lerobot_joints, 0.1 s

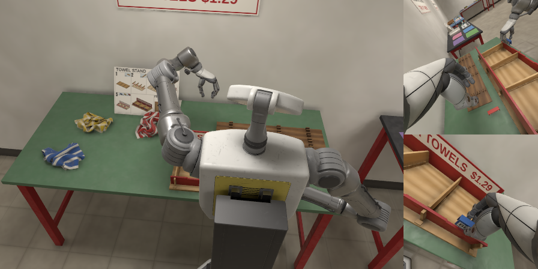R joints 3 47 -60 134 -11 -79 73, 390 -198 124, 0 0 -100, 100 0 0, 13, tips 16 35 135, 25 63 136, 6 64 135, -11 62 132. L joints 90 40 -128 42 -1 71 84, 743 190 342, -14 -1 -99, -5 100 0, 34, tips 14 -26 134, 25 -76 135, 7 -76 135, -11 -76 132. Torso joints 904. Base. Camera -608 98 1363, 71 6 -70, 10 -99 1
{"right_j1.pos": 2.7, "right_j2.pos": 47.3, "right_j3.pos": -60.4, "right_j4.pos": 133.8, "right_j5.pos": -11.5, "right_j6.pos": -79.1, "right_j7.pos": 72.7, "right_grip.pos": 12, "right_thumb_x.pos": 15.9, "right_thumb_y.pos": 34.6, "right_thumb_z.pos": 134.7, "right_index_x.pos": 25.5, "right_index_y.pos": 62.8, "right_index_z.pos": 135.8, "right_middle_x.pos": 6.3, "right_middle_y.pos": 64.0, "right_middle_z.pos": 135.2, "right_ring_x.pos": -11.0, "right_ring_y.pos": 62.4, "right_ring_z.pos": 131.8, "left_j1.pos": 90.3, "left_j2.pos": 39.8, "left_j3.pos": -127.6, "left_j4.pos": 41.8, "left_j5.pos": -0.9, "left_j6.pos": 70.9, "left_j7.pos": 84.0, "left_grip.pos": 33, "left_thumb_x.pos": 14.5, "left_thumb_y.pos": -25.6, "left_thumb_z.pos": 134.2, "left_index_x.pos": 24.7, "left_index_y.pos": -75.8, "left_index_z.pos": 135.3, "left_middle_x.pos": 6.6, "left_middle_y.pos": -75.8, "left_middle_z.pos": 135.1, "left_ring_x.pos": -11.2, "left_ring_y.pos": -76.5, "left_ring_z.pos": 131.7, "t1.pos": 904.2, "forward.pos": 0.0, "left.pos": 0.0, "turn_left.pos": 0.0}

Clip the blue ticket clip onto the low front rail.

{"right_j1.pos": 3.3, "right_j2.pos": 44.6, "right_j3.pos": -61.8, "right_j4.pos": 131.6, "right_j5.pos": -12.8, "right_j6.pos": -79.4, "right_j7.pos": 72.9, "right_grip.pos": 0, "right_thumb_x.pos": 16.8, "right_thumb_y.pos": 50.4, "right_thumb_z.pos": 129.8, "right_index_x.pos": 24.1, "right_index_y.pos": 53.1, "right_index_z.pos": 132.5, "right_middle_x.pos": 6.3, "right_middle_y.pos": 62.8, "right_middle_z.pos": 134.8, "right_ring_x.pos": -10.9, "right_ring_y.pos": 58.3, "right_ring_z.pos": 129.9, "left_j1.pos": 90.3, "left_j2.pos": 39.8, "left_j3.pos": -127.6, "left_j4.pos": 41.9, "left_j5.pos": -0.9, "left_j6.pos": 70.8, "left_j7.pos": 84.0, "left_grip.pos": 33, "left_thumb_x.pos": 15.0, "left_thumb_y.pos": -26.4, "left_thumb_z.pos": 133.7, "left_index_x.pos": 24.7, "left_index_y.pos": -75.9, "left_index_z.pos": 135.3, "left_middle_x.pos": 6.6, "left_middle_y.pos": -75.3, "left_middle_z.pos": 135.1, "left_ring_x.pos": -11.2, "left_ring_y.pos": -76.5, "left_ring_z.pos": 131.6, "t1.pos": 904.3, "forward.pos": 0.1, "left.pos": 0.1, "turn_left.pos": 0.0}
